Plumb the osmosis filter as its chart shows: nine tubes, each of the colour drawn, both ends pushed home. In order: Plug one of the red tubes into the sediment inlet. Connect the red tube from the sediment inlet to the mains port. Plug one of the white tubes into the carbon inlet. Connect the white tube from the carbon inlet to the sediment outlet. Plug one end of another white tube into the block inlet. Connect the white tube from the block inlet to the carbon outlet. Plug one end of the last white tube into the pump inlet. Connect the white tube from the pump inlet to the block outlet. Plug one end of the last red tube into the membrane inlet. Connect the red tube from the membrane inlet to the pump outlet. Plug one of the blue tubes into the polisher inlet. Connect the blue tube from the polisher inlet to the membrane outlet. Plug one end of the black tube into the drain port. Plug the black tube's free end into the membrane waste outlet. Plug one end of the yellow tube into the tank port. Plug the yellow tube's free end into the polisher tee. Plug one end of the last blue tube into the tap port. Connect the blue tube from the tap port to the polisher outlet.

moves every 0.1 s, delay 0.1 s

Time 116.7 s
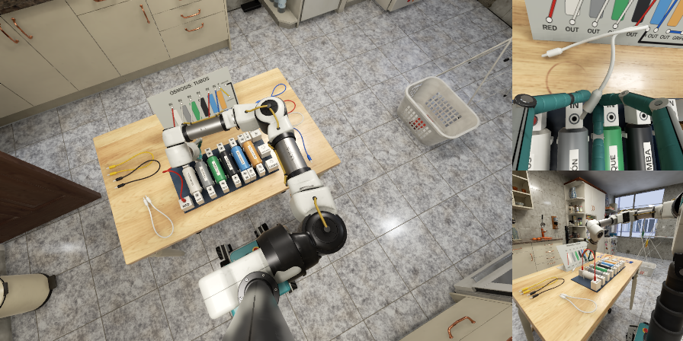C569 R428750375498582557600504497008t500483699i506505697m494505696e511658356

R495508492524496498500
R496508492521497498500
R497507494517497498500
R497506494514498499500
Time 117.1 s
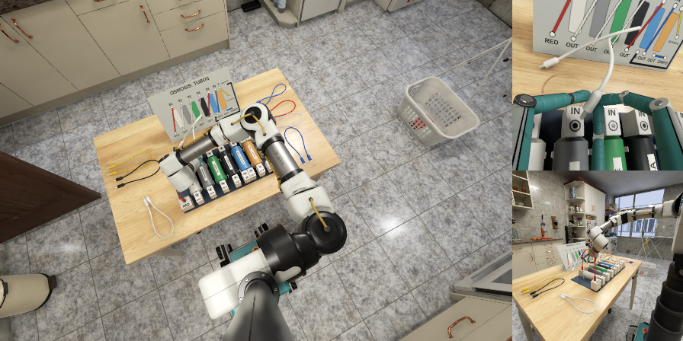C569 R427752374497564577600502502008t500483699i506505697m494505696e500660352

R498505496510499499500
R498504497507499499500
R499502498
hold
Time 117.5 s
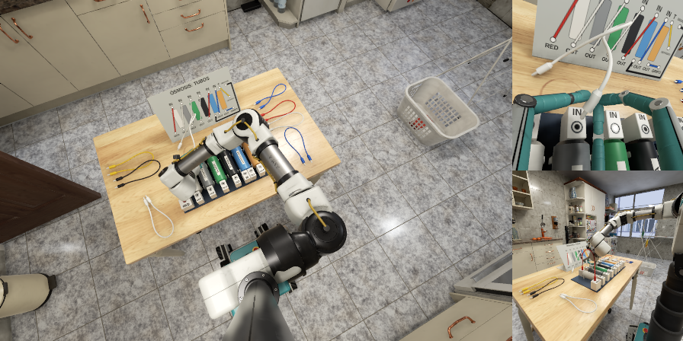C569 R426753373496555583600500504008t500483699i506505697m494505696e495663349

hold
hold
hold
hold
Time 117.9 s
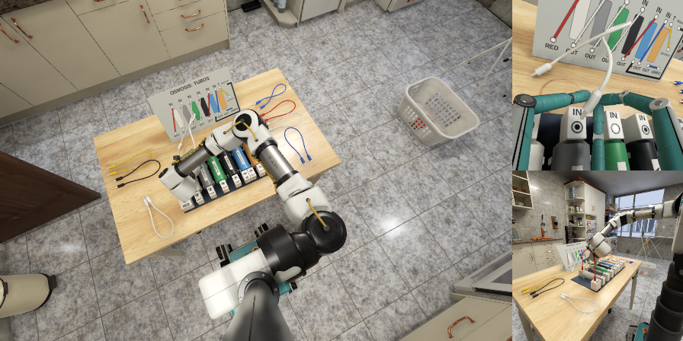C569 R426753373496555584600500505008t500483699i506505697m494505696e494663348

R500505493506500498500e483502490
R500510488511499496500t500525490i493482494m502486497e471504482
R500513488512499496500t500524492i481488491m517489492e471507481
R500511492m517489491e482508487
R501509498504500499500
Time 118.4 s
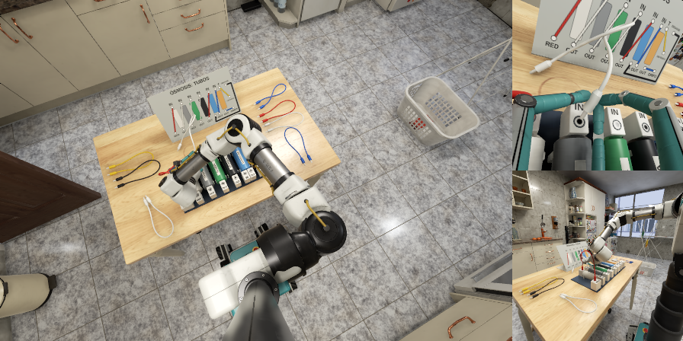C569 R426756371497547588600496505008t500483699i505505697m495505696e487664344

R501507499
R501504499500500500500
R501502496499500500500
R501501493497500500500
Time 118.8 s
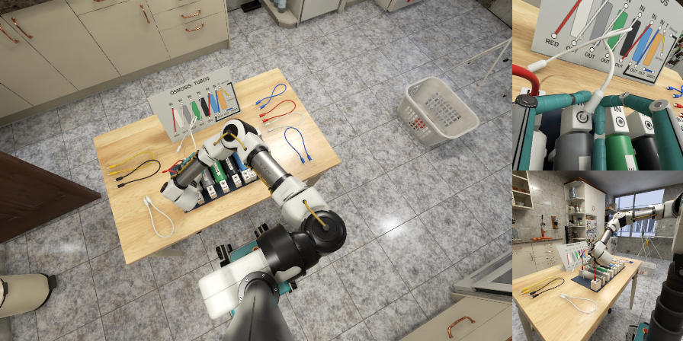C569 R427758371497544590600496505007t500485699i504507697m496506696e485666342

R502500491496500499500
R502500489496500499500
R502500488496500499500
R502501488
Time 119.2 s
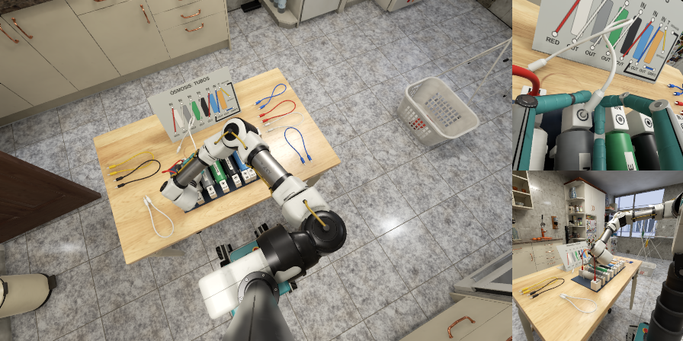C569 R427758370498547588600496505007t500484699i504507696m496506696e486666343

R501500490497499500500t500523491
hold
R501501495i484485491
R501501496499500499500m516488492
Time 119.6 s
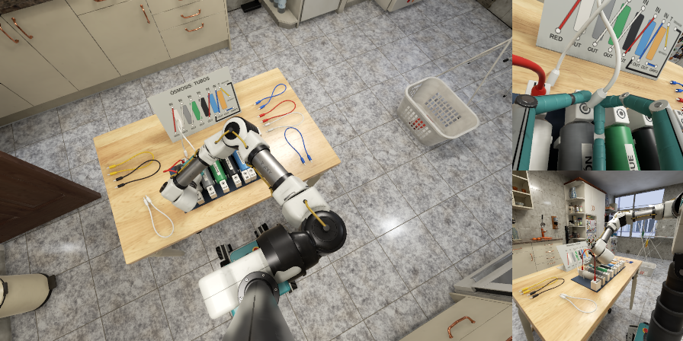C569 R427758368497549587600496506007t500484699i503507696m496505696e486665344

hold
hold
hold
hold
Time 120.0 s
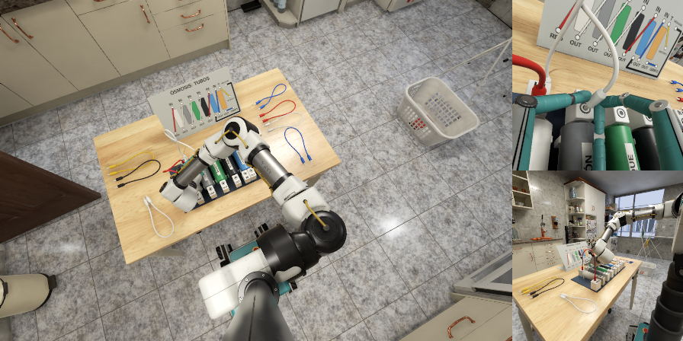C569 R427758367497549587600496505007t500484699i503507696m496505696e486665343

hold
hold
hold
R500501496499500496500
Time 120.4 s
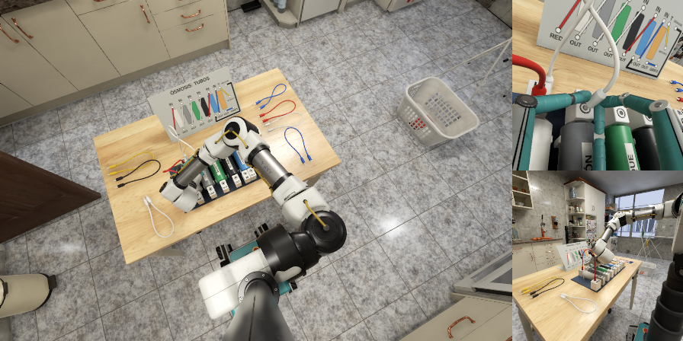C569 R427758367497549587600496505007t500484699i503507696m496505696e486665343

R499501495499500493500
R498500494499500491500
R498501494500500490500
R499503494500500492500
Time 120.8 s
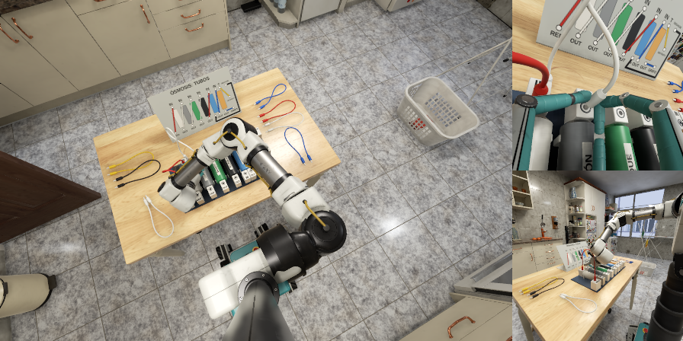C569 R427758367501549587599490505007t500484699i503507696m496505696e484665342

R500505495500500494500
R501507496
R502508497
hold
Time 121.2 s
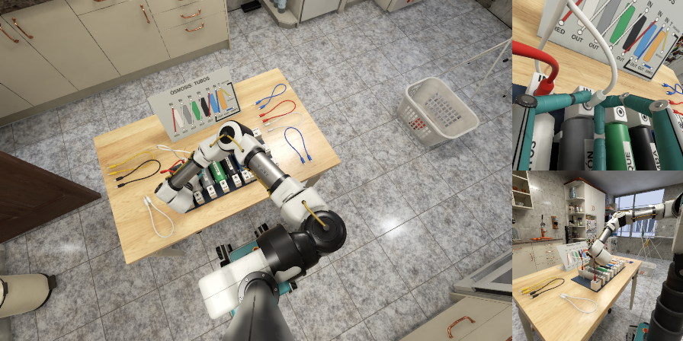C569 R427759366503549587599484505007t500485699i504507696m496506696e482666341

hold
hold
hold
hold
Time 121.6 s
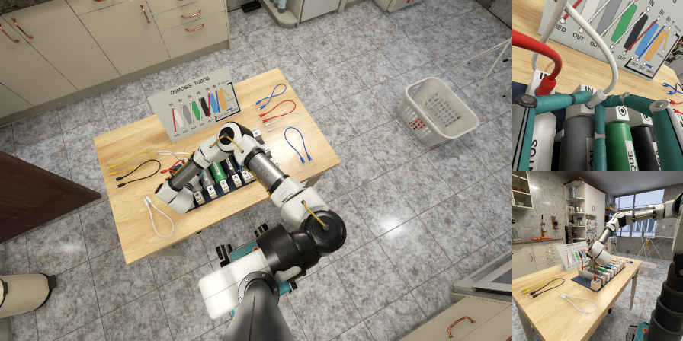C569 R427760366503549587599484505007t500485698i504507697m496506696e482667340

Rt500522492i482484490
hold
hold
hold
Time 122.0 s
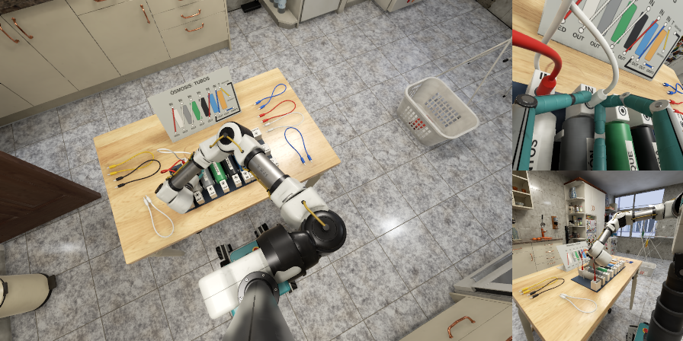C569 R427760366503549587599484505007t500485698i504507697m496506696e482667340

R502501498
R502499498t500521493i481485490m517488492
Rt500507498i494495497m506496497
Rt500499500i501500500m500501500
Rt500499500i502501500m499501500
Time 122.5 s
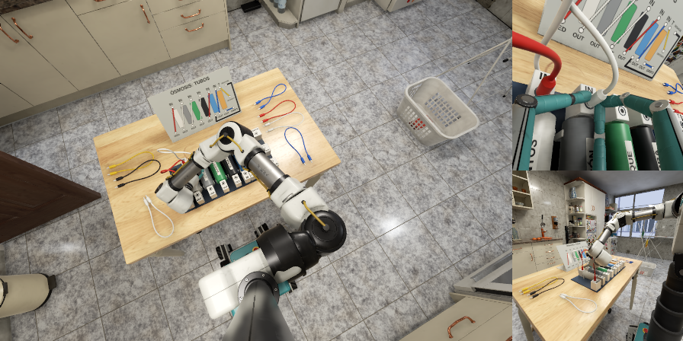C569 R427760366503549587599484505008t500484699i504508697m496506696e482667340

Rt500499500i502501500m498501500
R501499498t500499500m498501500
Rt500500499m499501500
hold
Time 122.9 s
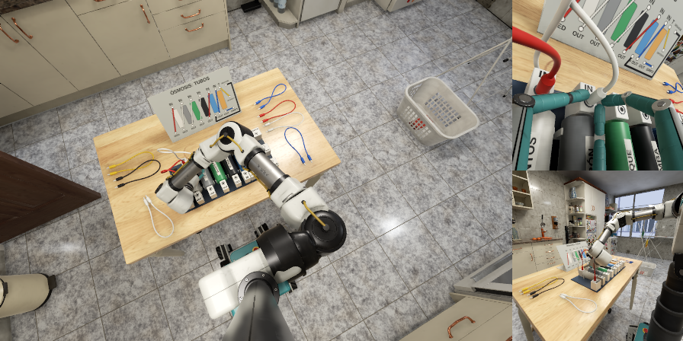C569 R427760366504549587598483505014t500480699i507509697m493507696e482667340

R500498499499500500500
R499491500497500500500
R498484501492500500500
R497477503484500500500
R496475505475500501500t500501500
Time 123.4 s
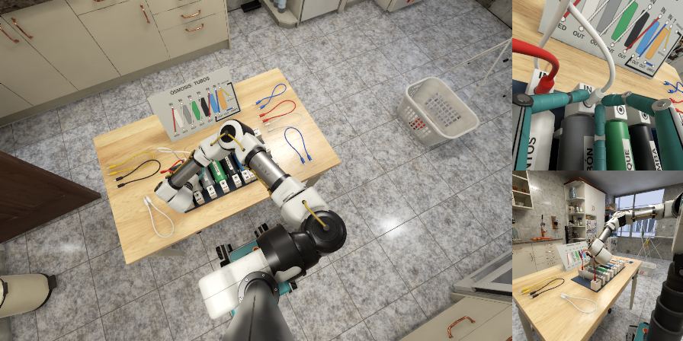C569 R427758366504552585598483506014t500481698i507509697m493507696e484665342

R496475506469500501500
R496479506466500501500
R497484506466500502500t500500501i506501501m495501501
R497489507466500502500i508501502m493502502
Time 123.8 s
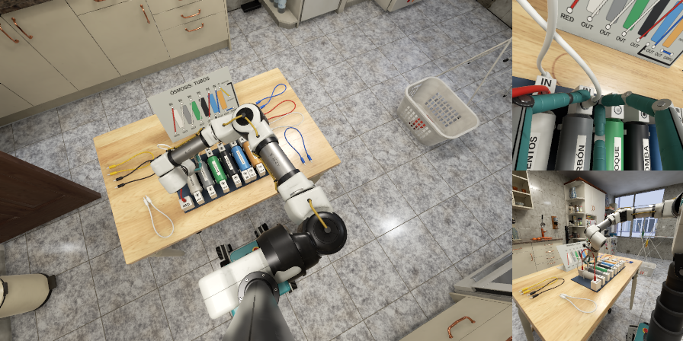C569 R426752366504576565599486511013t500482698i507509697m493507696e496656350

R498493508466500502500t500499501i508501502m492502503
R498495508466500502500
R499497508466500502500m497500501
R499497507468500502500t500502500i499498500m501499500
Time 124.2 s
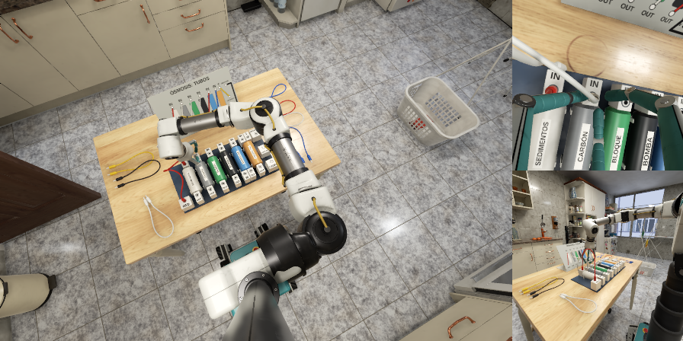C569 R425751366502597525599494514023t500481699i515510699m485509699e510659355

R499498505477499502500t500505500i497497500m503497500
hold
R500498499496500501500t500505500i497498500m503498500
R500499498499500500500t500505500i496498500m504498500
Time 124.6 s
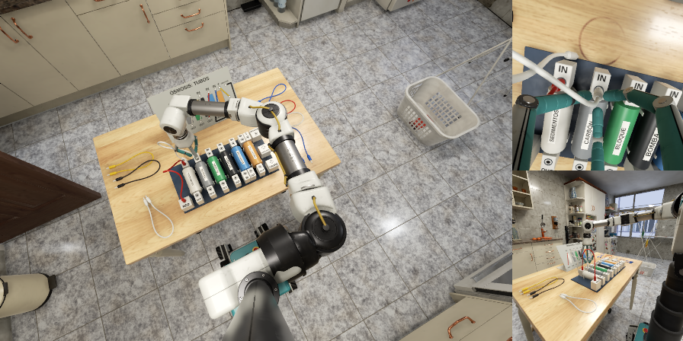C569 R424751366500600500599500516015t500486699i512507699m488507699e512664355

Rt500505500
Rt500505500i497498500m503498500
Rt500505500i497498500m503498500
R500499498t500505500i497498500m503498500
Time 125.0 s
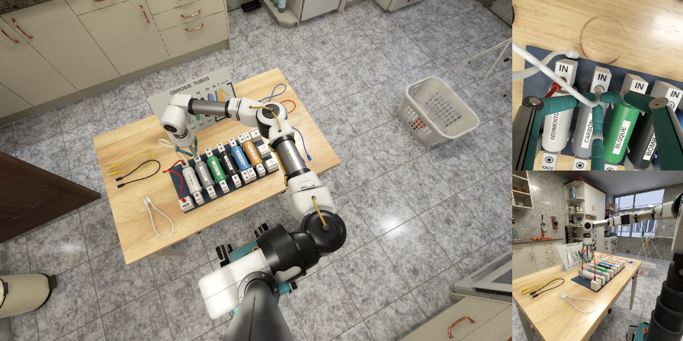C569 R424751366500600500599500516007t500491700i509505699m491505699e512664355

Rt500505500i496498500m503498500
Rt500506500i496497500m504498500
Rt500502500i495497500m505497500
Ri494496499
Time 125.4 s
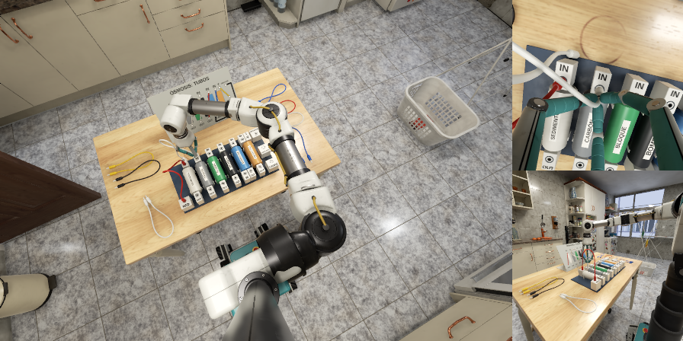C569 R424751366500600500599500516004t500494701i508506700m493505700e512664355

Ri498497499m506496499
Rm507496499
Rt500514494i485491493m515492493
Rt500534483i461478476m539478476
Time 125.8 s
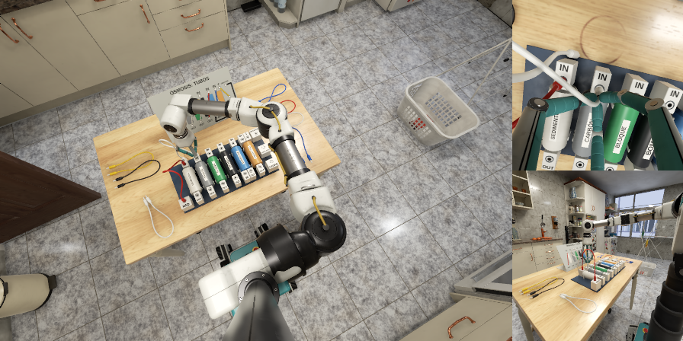C569 R424751366500600500599500516003t500492701i508504701m493504701e512664355

Rt500550469i442467454m557467454
R500501499t500555464i437464446m562464446
R500504499t500554465i437464447
R500509499
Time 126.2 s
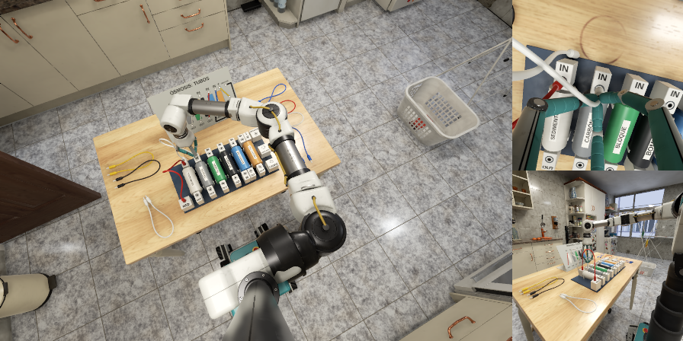C569 R424751366500600500599500516001t500494700i507504700m494503700e512664355

R500516499m562465448
R501521499i438465449
R502525499t500554467
R502527500t500553469i439465452m561467451
